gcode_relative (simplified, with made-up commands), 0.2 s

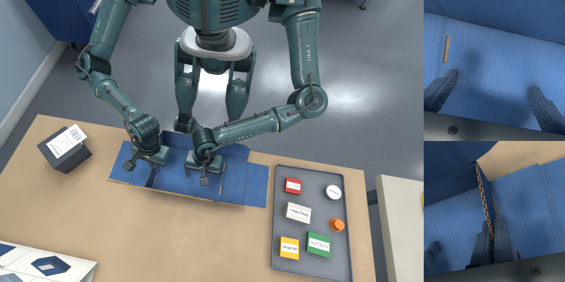R 508 -108 50, 23 -3 -97, -12 -99 0, 4. L 497 56 16, 21 0 -98, -1 -100 0, 96. Base. Camera 688 119 757, -41 -7 -91, -18 98 1

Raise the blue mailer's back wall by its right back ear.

T1 G91 G1 X1.4 Y4.8 Z-11.8 A0.2 B4.0 C-5.4 S5.0
T2 G91 G1 X0.0 Y0.0 Z0.0 A0.0 B0.0 C0.0 S95.5
